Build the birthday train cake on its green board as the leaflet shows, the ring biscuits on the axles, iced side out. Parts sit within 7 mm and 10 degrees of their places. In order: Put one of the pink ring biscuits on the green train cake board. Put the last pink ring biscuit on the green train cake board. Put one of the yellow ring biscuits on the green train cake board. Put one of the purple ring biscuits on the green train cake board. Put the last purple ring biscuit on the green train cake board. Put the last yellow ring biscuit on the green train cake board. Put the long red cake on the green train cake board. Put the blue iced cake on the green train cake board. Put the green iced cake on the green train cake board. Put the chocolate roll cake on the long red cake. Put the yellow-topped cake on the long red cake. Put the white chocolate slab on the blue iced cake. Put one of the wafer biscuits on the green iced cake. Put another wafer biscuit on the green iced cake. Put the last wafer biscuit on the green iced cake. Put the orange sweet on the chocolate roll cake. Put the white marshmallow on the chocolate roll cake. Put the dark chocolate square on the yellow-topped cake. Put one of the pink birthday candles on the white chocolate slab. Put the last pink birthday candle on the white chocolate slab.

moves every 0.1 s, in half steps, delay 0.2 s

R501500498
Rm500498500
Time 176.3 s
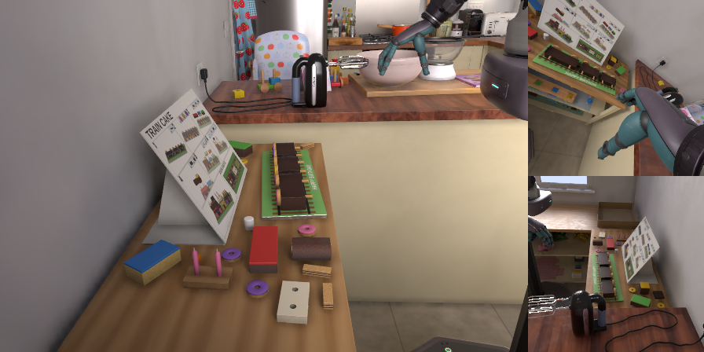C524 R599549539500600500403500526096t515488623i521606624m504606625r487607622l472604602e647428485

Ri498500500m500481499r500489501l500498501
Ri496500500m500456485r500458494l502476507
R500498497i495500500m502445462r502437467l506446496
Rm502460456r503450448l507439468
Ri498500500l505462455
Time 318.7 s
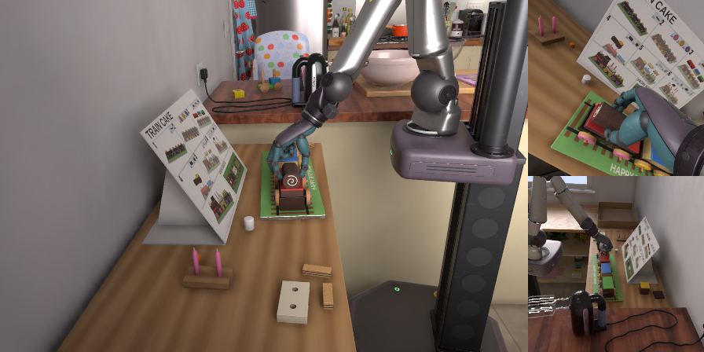C524 R515599482501600494400501499040t516519625i523574626m507574625r490541561l479540555e587474507

Rt500502499i500499499m500499500
Rt500499500i500500501m500499500
Rt500498500i500502500m500502500
Rt500496500i500504500m500505500
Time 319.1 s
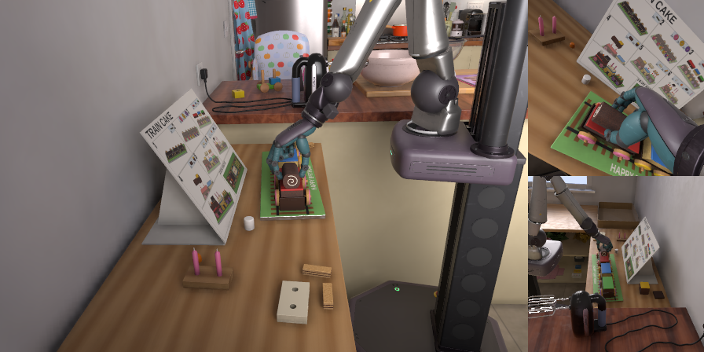C524 R515599482501600494400501499040t516519625i523574626m507574625r490541561l479540555e587474507

Rt500491500i500509499m500510500r500500501l500500501
Rt500493500m500507500r500500502l500500502
Ri500504500m500503500r500499503
Rr500499503l500500502
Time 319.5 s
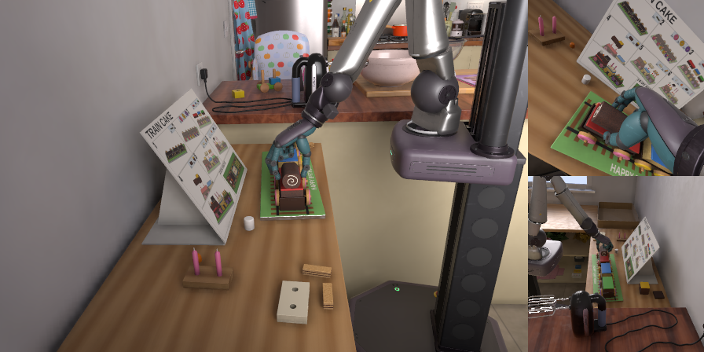C524 R515599482501600494400501499050t515515625i523579626m507580625r490541561l479540555e587474507

R502494501t500492500i500507500m500507501l500500502
R502476501r500500502
R502458501m500506500
R499444509499502502500l500499501
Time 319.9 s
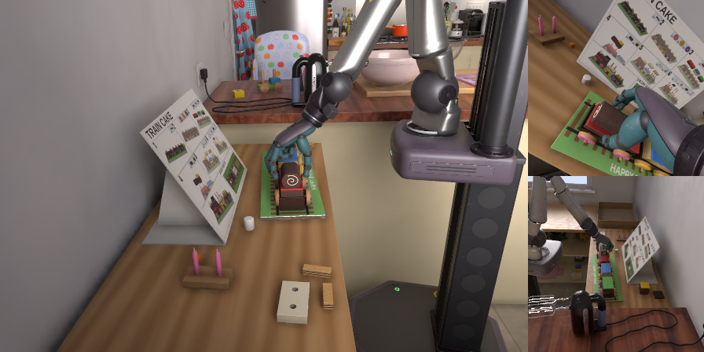C524 R515599482501600495400501499065t515507625i523587626m507587626r490540565l478540558e587474507

R492438521503502502500
R479442546506504505500
R464452578514506505500
R451468603516508504500
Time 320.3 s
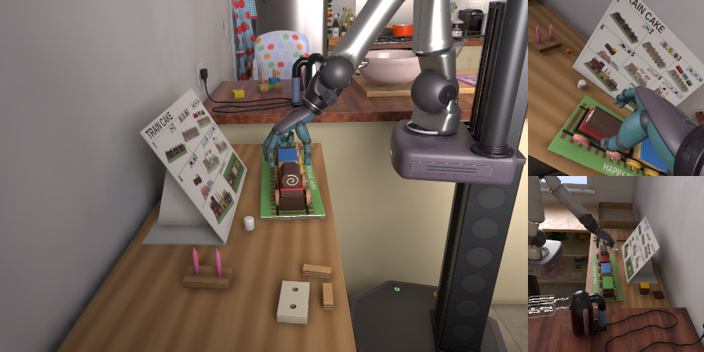C524 R514590484499600495400500501072t515503625i523590626m507590625r490540566l478539559e595472509

R442480618518508503500
R439488626516508502500
R439492629516508499500
R442494633516508499500
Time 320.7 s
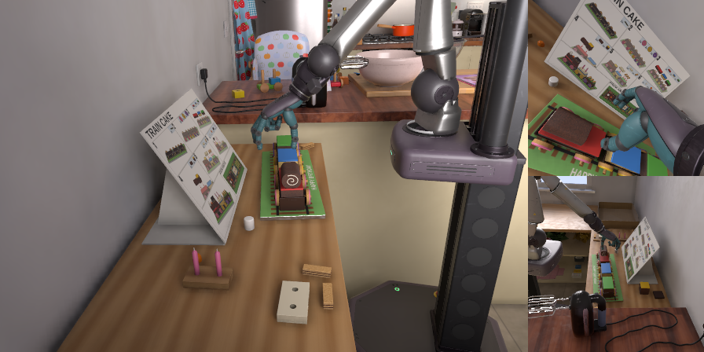C524 R505585501497600504400497505073t515503625i523590626m507590625r490540566l478539559e597472512

R442492633516508499500
R444492632516508499500
R446490634514508501500
R444490632514506501500
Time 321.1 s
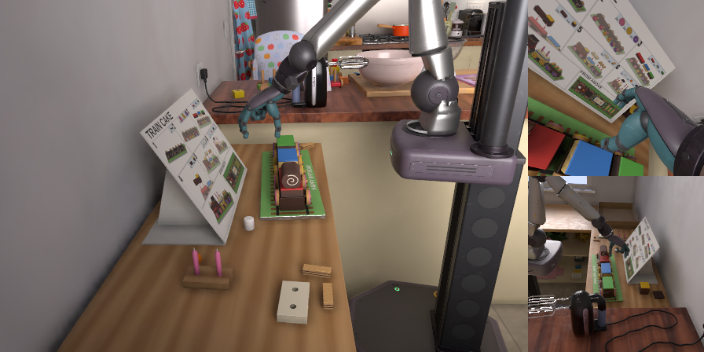C524 R496584523499599512400498509073t515503625i523590626m507590625r490540566l478539559e590473517

R441490630513504499500
R431496623511502498500
R418502614511500498500e438540573
R407510598510498497500
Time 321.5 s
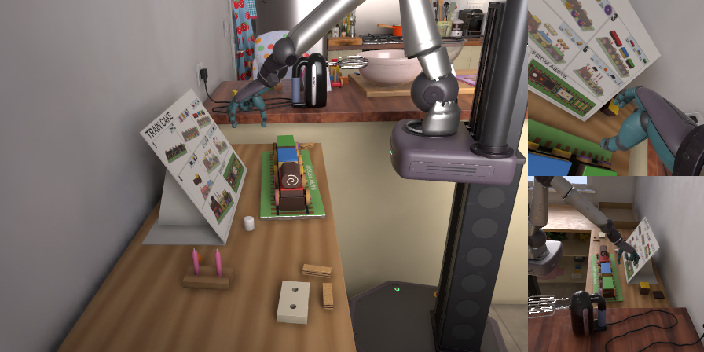C524 R486583545500598520401498512073t515503625i523590626m507590625r490540566l478539559e583476524

R400516578508496496500
R413530553
R440548526503496500500
R466562503
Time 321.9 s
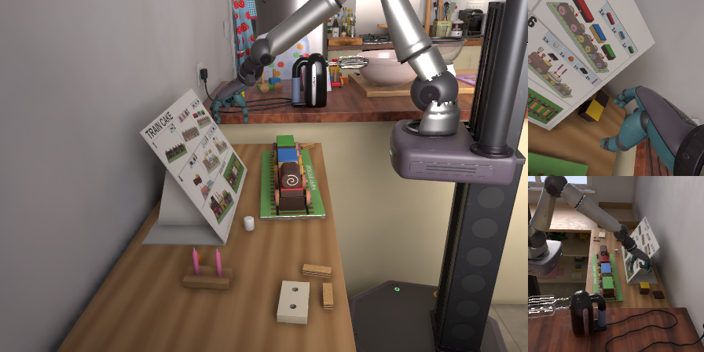C524 R471585561503597525401500511073t515503625i523590626m507590625r490540566l478539559e572484537

R481570492
R487568488
R489564492
R492548494
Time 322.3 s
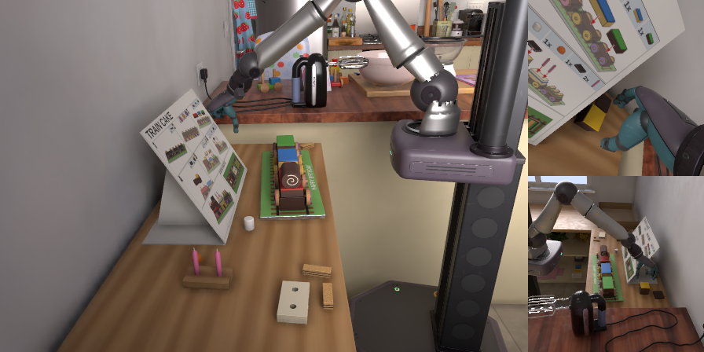C524 R464595562503597526400500509073t515503625i523590626m507590625r490540566l478539559e562491539

hold
hold
R501500498
hold
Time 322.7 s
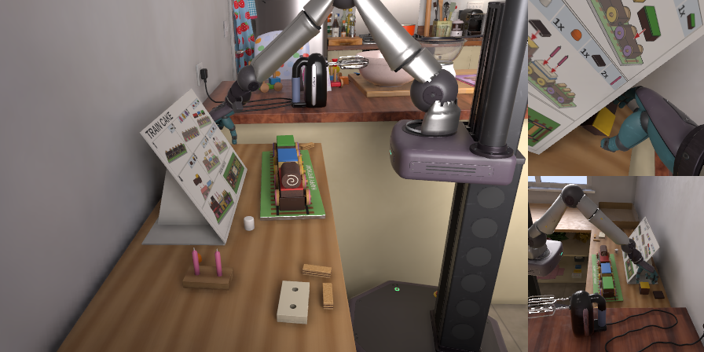C524 R462603561502597526400500510073t515503625i523590626m507590625r490540566l478539559e556495536

hold
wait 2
R502510501t500503500i500496500m500495500
R503522500
R503532500t500504500i500496500m500495500
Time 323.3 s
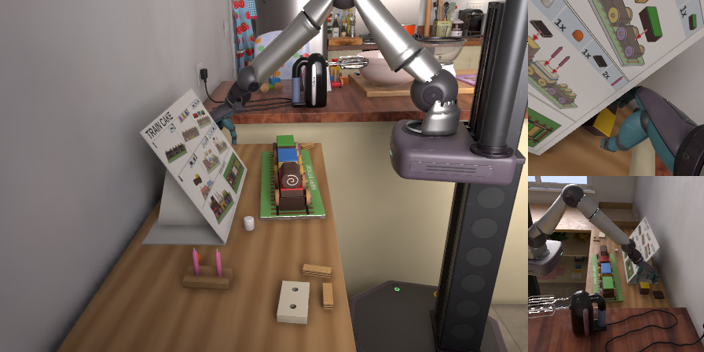C524 R462603561502597526400500509073t515503625i523590626m507590625r490540566l478539559e555495536

R503534500t500503500i500496500m500495500
R503534500t500503500i500496500m500495500
R503532500t499503500i500496500m500495500
R503524500t499503500i500495500m500495500
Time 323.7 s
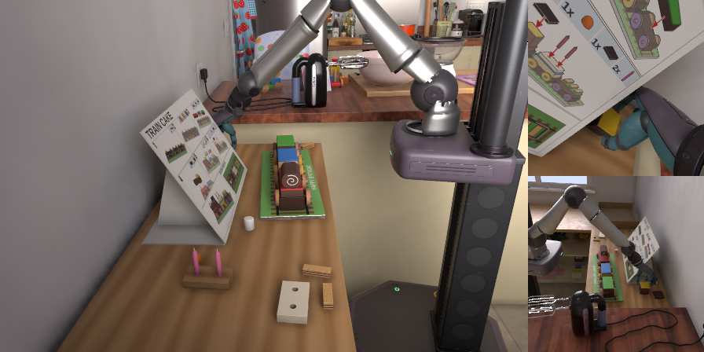C524 R462607561502597526400500509063t516507625i523585626m507584625r490540566l478539559e553497534

Rt500503500i500495500m500495500
Rt500504500i500495500m500495500
Ri500495500m500495500
Rt500504500i500495500m500495500
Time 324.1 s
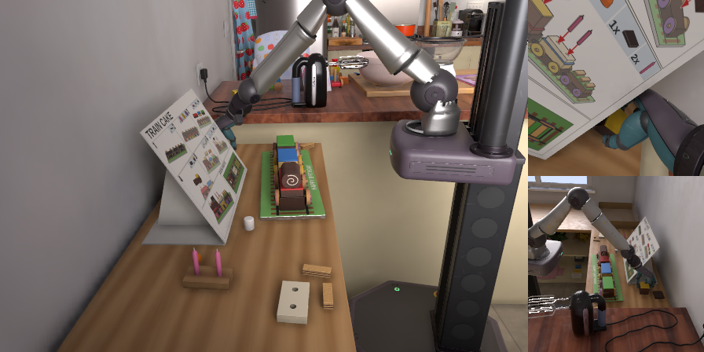C524 R462612561502597526400500509054t515510625i523579626m507578625r490540566l478539559e550499532

Rt500499500i500495500m500499500
Ri500498500
Rt500505499m500497499r500500499
Rt500507499r500500497l501500498
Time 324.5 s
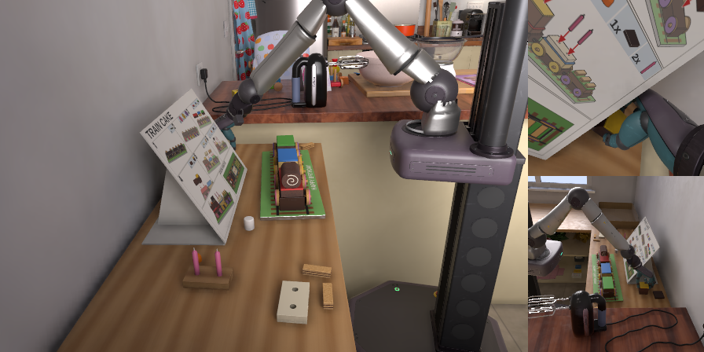C524 R462612561502597526400500509048t515511625i523574626m507574626r490540566l478539559e550499532

Ri500499499
Ri500497499m500497499r500500497l501500497
Rm500496499
R508486503r499501498l500501498
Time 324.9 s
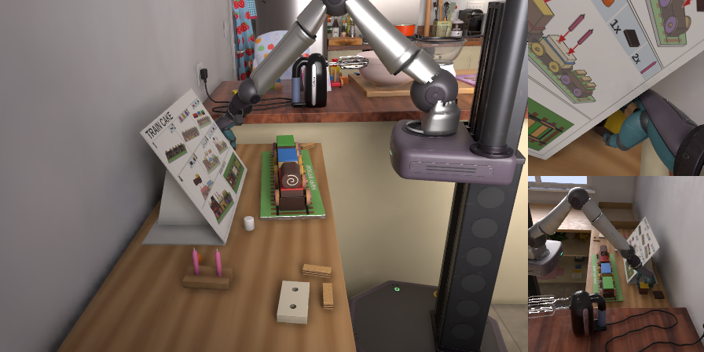C524 R462612561502597526400500509046t515513624i523574626m507573625r491540564l479539558e550499532

R521462508500502503500
R547438509500506503500
R575424505502506501500
R594422489503506500500
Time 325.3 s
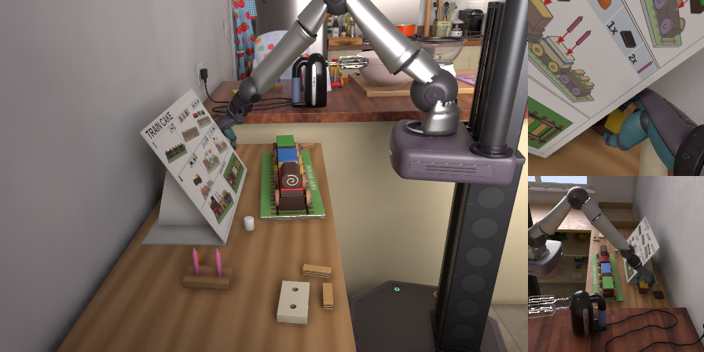C524 R463610561502597526400500510044t515513624i524573625m507572625r490541561l479540555e551497532

R602426467504504498500
R599434441502502497500
R593442419503500495500e590442444
R583452402501498496500e587452447
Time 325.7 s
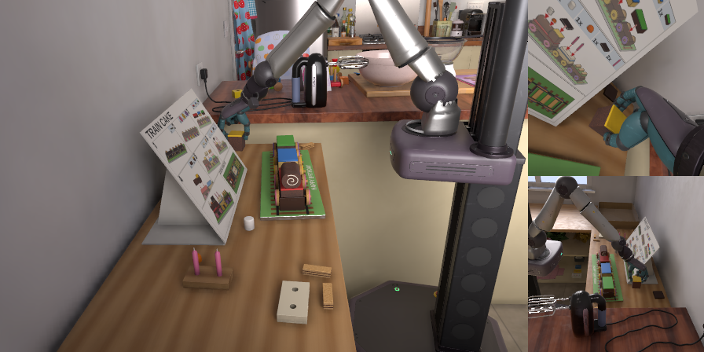C524 R477598560502596527401499513044t515514624i524572625m507572625r490541561l479540555e564486527

R574460390501496496500t501505500i500498500
R568466384500494497500
R566472380500492500500
R566476380499492502500
